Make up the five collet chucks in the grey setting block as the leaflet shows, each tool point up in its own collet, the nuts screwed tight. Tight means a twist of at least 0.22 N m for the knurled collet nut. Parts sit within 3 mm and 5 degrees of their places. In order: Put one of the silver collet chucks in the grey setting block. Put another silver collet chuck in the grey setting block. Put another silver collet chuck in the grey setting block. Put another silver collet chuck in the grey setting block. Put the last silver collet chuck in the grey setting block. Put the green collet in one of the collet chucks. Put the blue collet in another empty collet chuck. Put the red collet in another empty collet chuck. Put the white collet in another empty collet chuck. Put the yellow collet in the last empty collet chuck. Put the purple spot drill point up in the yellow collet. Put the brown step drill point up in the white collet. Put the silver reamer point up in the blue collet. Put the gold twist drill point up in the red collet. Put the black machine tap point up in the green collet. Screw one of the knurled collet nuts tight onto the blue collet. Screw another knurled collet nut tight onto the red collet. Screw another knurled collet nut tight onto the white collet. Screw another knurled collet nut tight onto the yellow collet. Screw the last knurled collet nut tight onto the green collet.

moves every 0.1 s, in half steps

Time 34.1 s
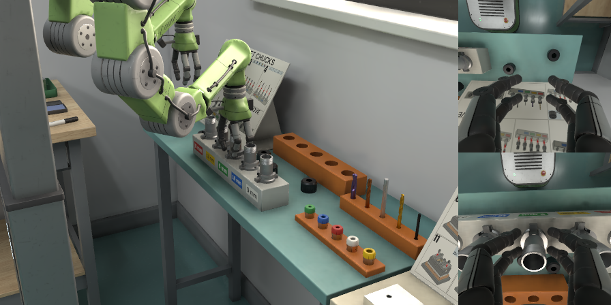C523 R500637592500600500456500590042t518471646i518529646m482529647r482471647e464589525 L462612679501600500455501589042t518529646i518471647m482471646r482529646e423571616

R500414497e507464511
R506404487500494500500e508456506
R519410469500486500500e507444495
R538438443499476502500t500504500i500495500m500495500r500505500e504442472
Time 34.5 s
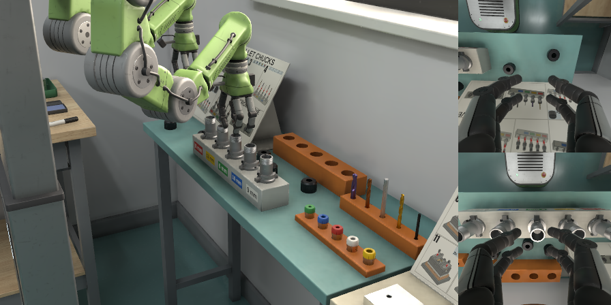C523 R502619589501600501452500588042t518471646i518529646m482529647r482471647e465580525 L462612679501600500455501589042t518529646i518471647m482471646r482529646e423570616

R554474415497464500500e501458457
R568500398497456500500t500504500e500480452
R572510393498454499500t500505499i500493498m500493498r500507498e499490456
R573512392498454499500t500501500i500499500m500499500r500501500
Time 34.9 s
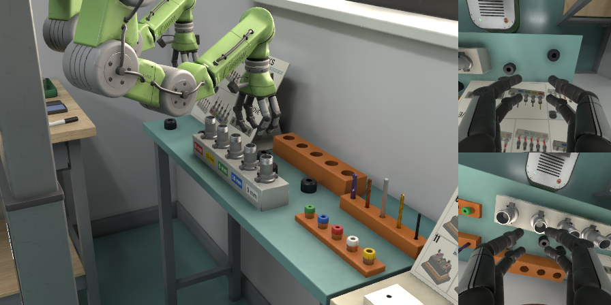C523 R516617570500600501428500570031t518476646i518523646m482524646r482476646e465574515 L462612679501600500455500589042t518529646i518471647m482471646r482529646e423571616

R572514393498454499500t500503499i500495499m500495499r500505499
R572514393498454499500t500499501i500502501m500502501r500498501
R572514393498452499500
R569522397498450499500i500503501
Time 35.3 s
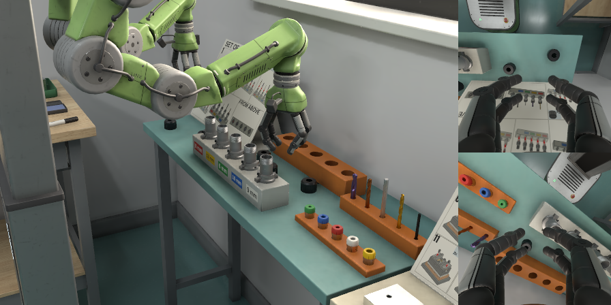C523 R531620548500600501409499542029t518477646i518522646m482523646r482478646e466573509 L462612679501600500455501589042t518529646i518471647m482471646r482529646e423571616

R565538406497450498500
R550562424497450498500
R529586454498450499500
R512588479500460497500
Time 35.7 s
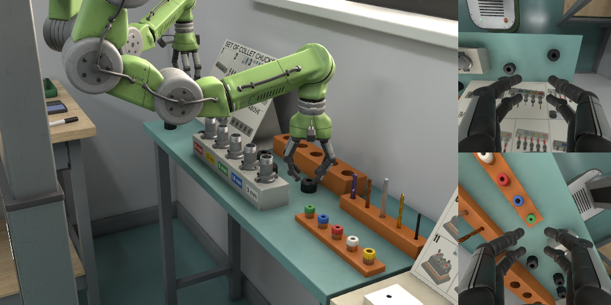C523 R542632533499600500400499506031t518476647i518524647m482524646r482477646e470575507 L462612679501600500455500589042t518529646i518471647m482471646r482529646e423571616

R503566492500474497500
R498536499500486497500
R497514500500494497500
hold
